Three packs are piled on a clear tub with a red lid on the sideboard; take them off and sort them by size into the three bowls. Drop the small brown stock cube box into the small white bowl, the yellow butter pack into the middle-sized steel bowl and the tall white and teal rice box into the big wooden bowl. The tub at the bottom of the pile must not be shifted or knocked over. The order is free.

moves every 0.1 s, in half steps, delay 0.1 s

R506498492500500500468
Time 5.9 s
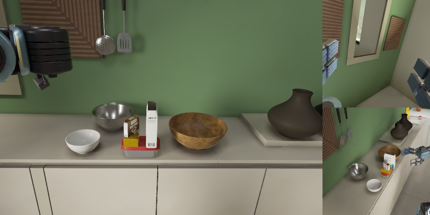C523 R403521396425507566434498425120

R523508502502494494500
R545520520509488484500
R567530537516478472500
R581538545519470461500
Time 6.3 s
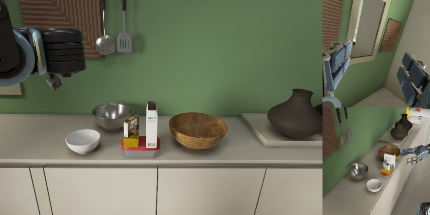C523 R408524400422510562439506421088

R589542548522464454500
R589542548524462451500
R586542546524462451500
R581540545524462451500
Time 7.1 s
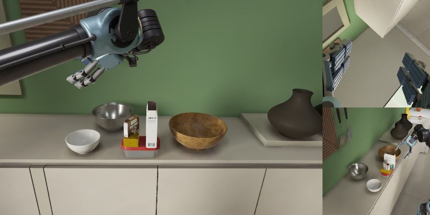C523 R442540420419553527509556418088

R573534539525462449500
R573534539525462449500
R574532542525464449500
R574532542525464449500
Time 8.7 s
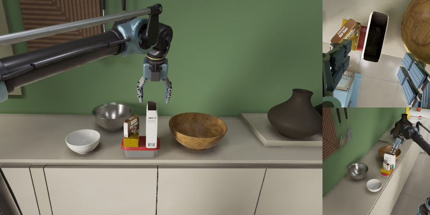C523 R496572456498594534600500506088

hold
hold
hold
R499496494
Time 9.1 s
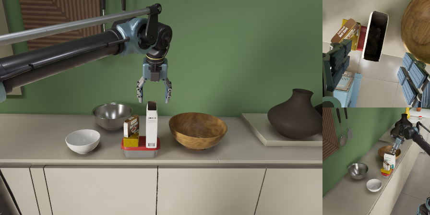C523 R496572456498594534600500506088

hold
R501496496
hold
hold
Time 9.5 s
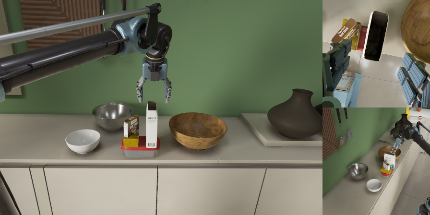C523 R496572456498594534600500505088

R499530512
R495562526500498500500
R493584540
R493586540
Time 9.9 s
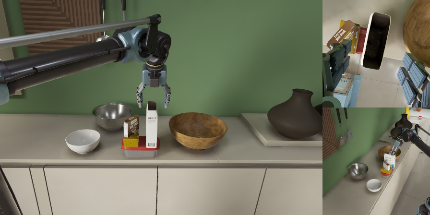C523 R495581460498594534600500506088

R495576536
R497556525
R499528512
R499508502
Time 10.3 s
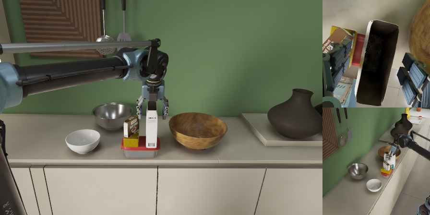C523 R494596467498594534600500506088

hold
hold
R501498498500498500460
R501498498500500500460
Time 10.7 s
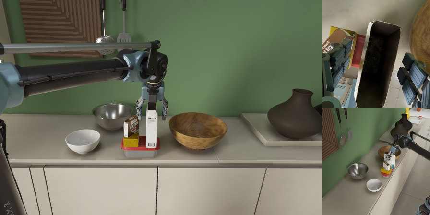C523 R494596467498594534600500506088

R501498498500500500460
R501496496500500500477
hold
hold
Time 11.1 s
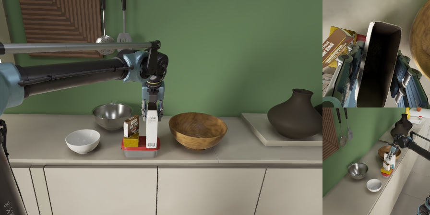C523 R494596467498594534600500507048

R501494498500500500496
R501480498
R504462501
R518438506502504501500
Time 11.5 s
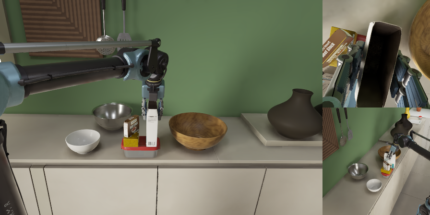C523 R494593467498594533600500507047

R537424515503510500500
R565436526504518498500
R589456538506526499500
R604474544506530499500
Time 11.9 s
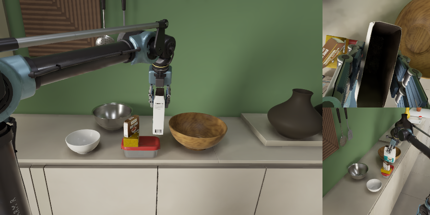C523 R504581472501594535600500497047

R606484546507532498500
R607488547508534496500
R606488546510534497500
R606494546507532498500
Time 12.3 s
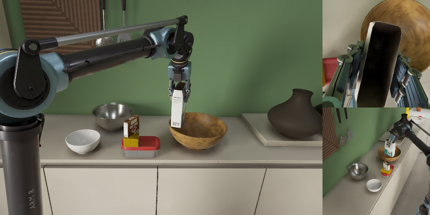C523 R526577482511592538597500474048

R602504543506528499500
R587520537504520498500
R564532525504512498500
R532524514
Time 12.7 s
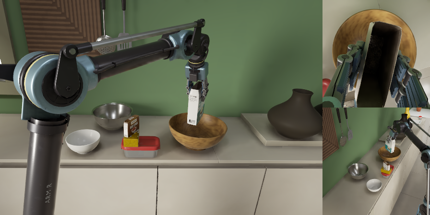C523 R545579490518591539591500458048

R510508503
hold
hold
hold
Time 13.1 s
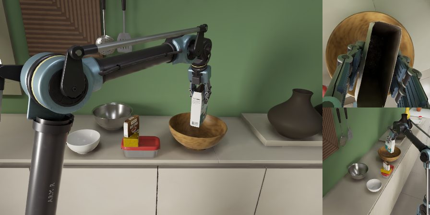C523 R547582492518590539590500457047

hold
R501528498
R500560500
R500582500
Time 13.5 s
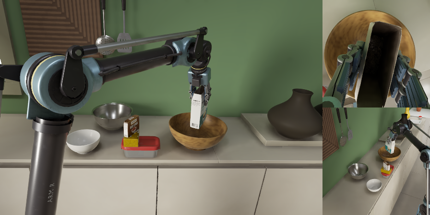C523 R547586492519590539590500457047

R498584499
R500580500
R499568502
R500548500
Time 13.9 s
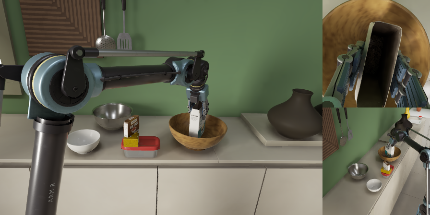C523 R547603492519590539590500457047

R498528499
R500510497
hold
hold
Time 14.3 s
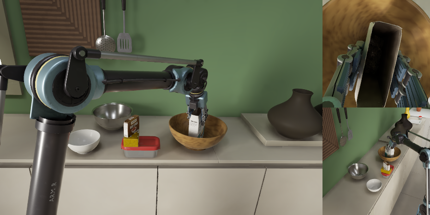C523 R547609493519590539590500457048

hold
hold
R500500497500502500525
hold
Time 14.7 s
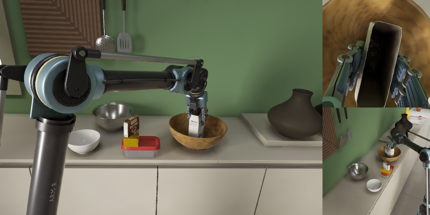C523 R547609493519590539590500457047

R501498498500500500500
hold
hold
hold
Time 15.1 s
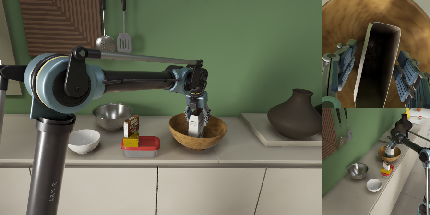C523 R547609493519590539590500457073

R498482493
R495452486
R489422477
R486404472
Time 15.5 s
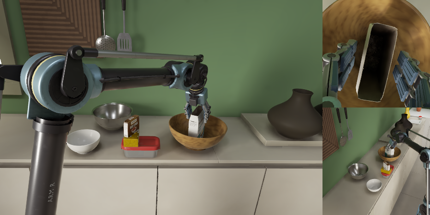C523 R546603491519590539590500457073

R473402465
R455412460500500500500
R432432454497500500500
R414458454
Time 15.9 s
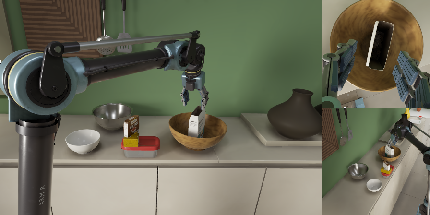C523 R539585484518590538590500457073

R404482454496500502500
R400496454
R397500454495500504500
R397500454495500504500
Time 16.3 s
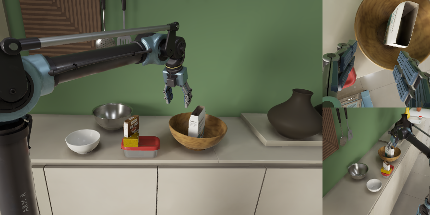C523 R519581475518591536590500456073

R399500455495502504500
R399500455495502504500
R399500455495500504500
R399502455
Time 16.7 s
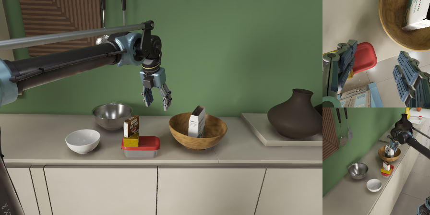C523 R497582466517593533589500455073

R398504457496500502500
R396506458495500504500
R409516468
R430532481
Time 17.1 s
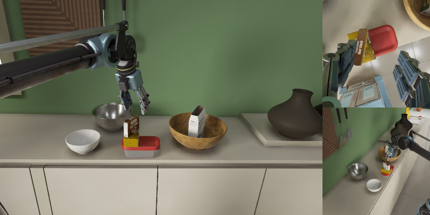C523 R476584458516594530589499455073

R458534494
R480518497
hold
R501496498
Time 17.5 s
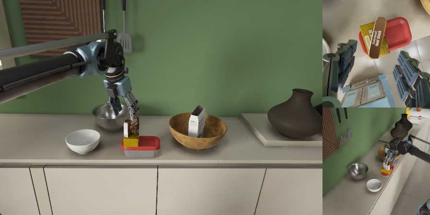C523 R468589456515594530590499455073

R503496500499500502500
hold
hold
R506522509
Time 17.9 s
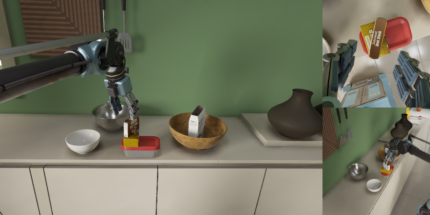C523 R468589457515595529590500455073

R511546523
R516562532500498500500
R516562532
R514556528
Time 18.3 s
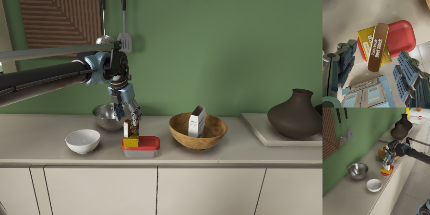C523 R470599462514595529590500456073

R509540522
R506520509
hold
R500498497
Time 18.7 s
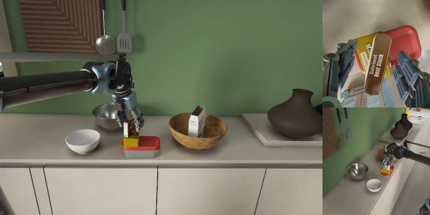C523 R472607466514595529590500456073

hold
hold
hold
R501496498500500500460
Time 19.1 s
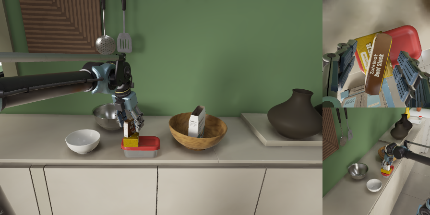C523 R472607466514595529590500456073

R501496498500500500460
R501498498500500500460
R501498496500500500471
hold
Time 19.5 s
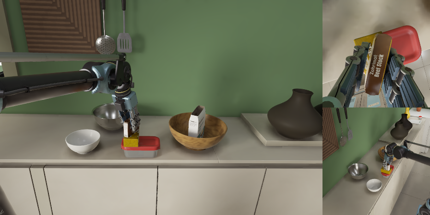C523 R472607466514595529590500456029

hold
R500490500
R498474499
R486458499502498501500
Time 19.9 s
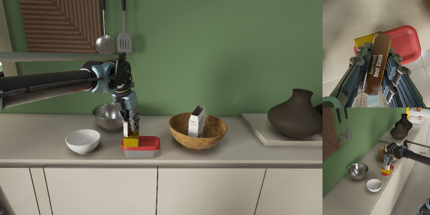C523 R472606466514595529590500456024

R461448499502496501500
R434460501501492498500
R410486503501486498500
R398508504502482501500
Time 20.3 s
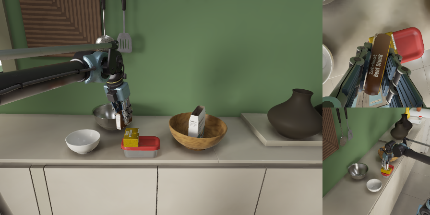C523 R462598467514594530592499460024

R393516503502478501500
R393518503502478501500
R393518503502476501500
R393522503502478501500
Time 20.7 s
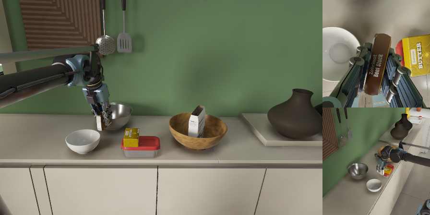C523 R440601468509594532597499474024

R396528503502480501500
R409538502500484503500
R433546500500488503500
R460538500
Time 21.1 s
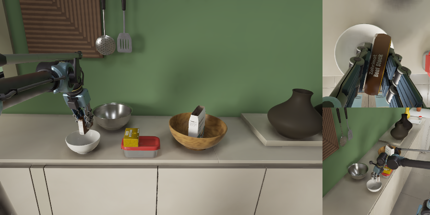C523 R420608469505594534599499487024

R484518498
hold
hold
R500498497
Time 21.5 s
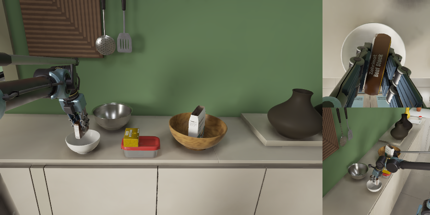C523 R417612469504594534599500488024

R498514499
R500540500
R499558502
R500562500
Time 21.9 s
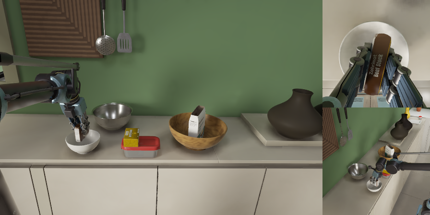C523 R417618470504594534599500488024

R500552500
R500536500
R500518497
R500504497
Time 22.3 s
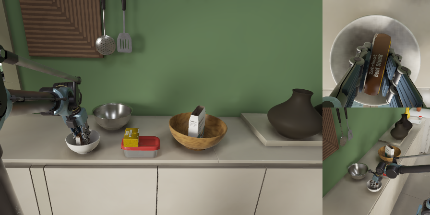C523 R416629470504594534599500488024

R500498497500500500497
hold
hold
hold
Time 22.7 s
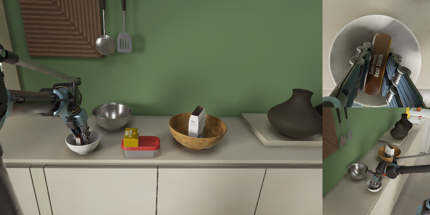C523 R416629470504594534599500488024

hold
R501498498500500500540
R501498498500500500540
R501498498500500500540
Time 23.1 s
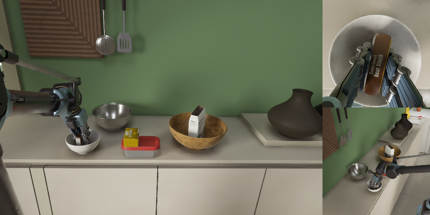C523 R417629470504594534599500488027

R498498499500500500534
hold
hold
R500482493
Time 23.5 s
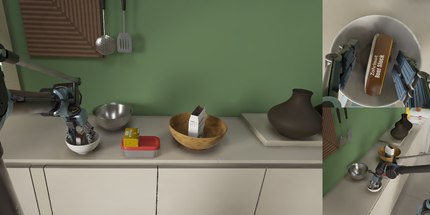C523 R416629470504594534599500488069

R501456486
R502428477
R507412473500498500500
R524412471
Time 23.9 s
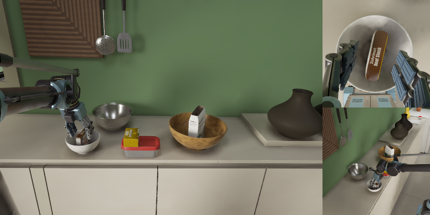C523 R417619467504594534599500488069

R551426471500494500500
R577446470500492500500
R593464475500492500500
R599474476500492500500
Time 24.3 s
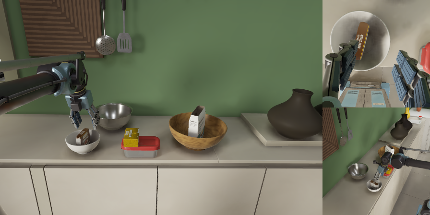C523 R428605461502594534600500493069

R603480479498490499500
R604482477498490499500
R604482477498490499500
R603484479500492497500
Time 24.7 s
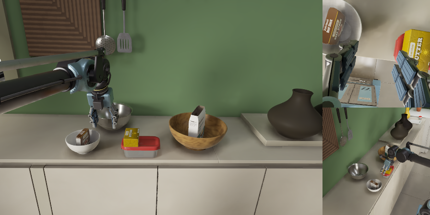C523 R449601457499594533600501500069

R603488482500492497500
R594502487498494499500
R577518500498496499500
R550522507
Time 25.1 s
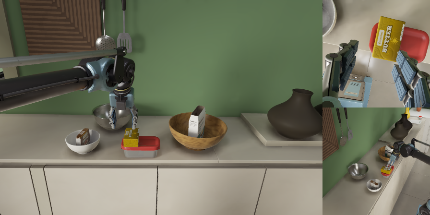C523 R468601454497595533600501506069

R523512502
R506502499501500498500
hold
hold
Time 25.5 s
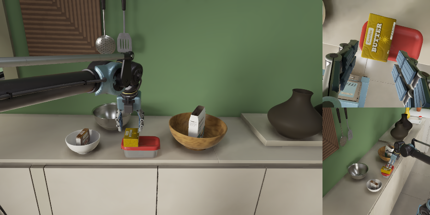C523 R473603455498594533600500506069

hold
R500522510500500500526
R498546526
R498562536
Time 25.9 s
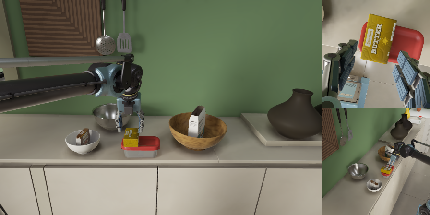C523 R473607457498594533600500506079

R498562536
R499556532
R499540524
R499520512
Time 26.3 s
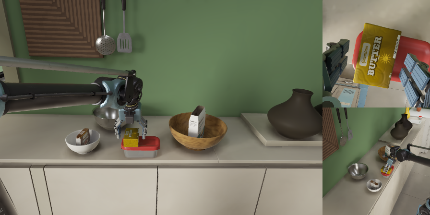C523 R472619465498594533600500506095

hold
hold
hold
hold
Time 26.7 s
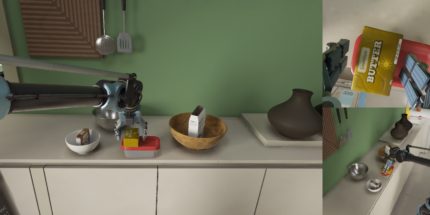C523 R472621466498594533600500506095

hold
hold
R501496498
hold
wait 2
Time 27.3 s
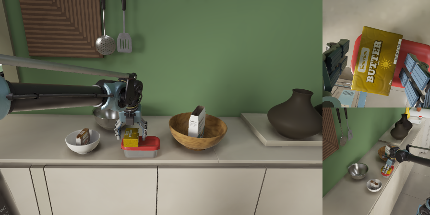C523 R472621466498594533600500506095

R501498498500500500465
hold
hold
hold
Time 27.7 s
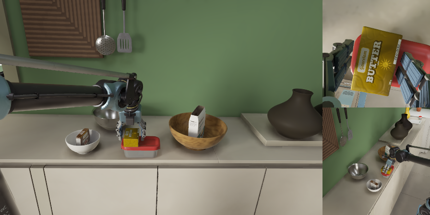C523 R472621466498595533600500506071

hold
R500498497500500500497
R500488497
R498472499
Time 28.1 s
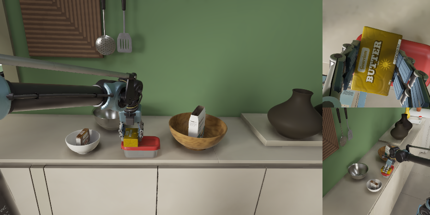C523 R472621466498595533600500506061

R493452512
R482436534
R468440561
R454460583503498500500
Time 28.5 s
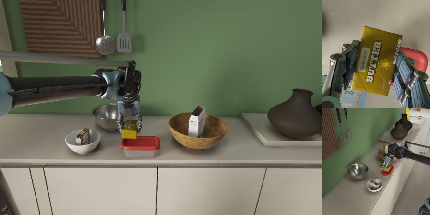C523 R470611471498595532600500506061

R447478595
R445484598504500501500
R445486598
R445486598504500501500
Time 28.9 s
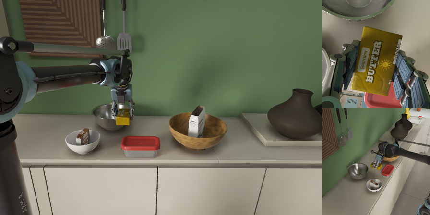C523 R459606491498594534600500506061

R444486600
R444484600504500501500
R446488600
R446494600504500501500
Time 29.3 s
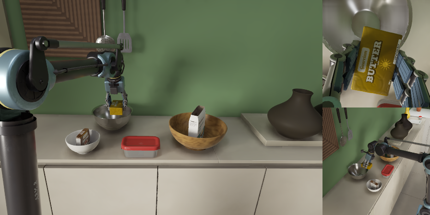C523 R447604512498594535600500506061

R452508589
R460526567
R476528542
R490516517
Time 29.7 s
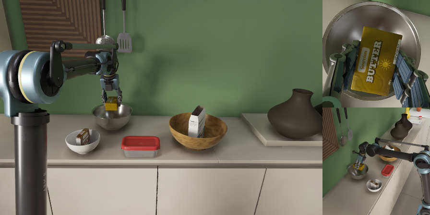C523 R438607529498593536600500506061

hold
hold
hold
R502522497
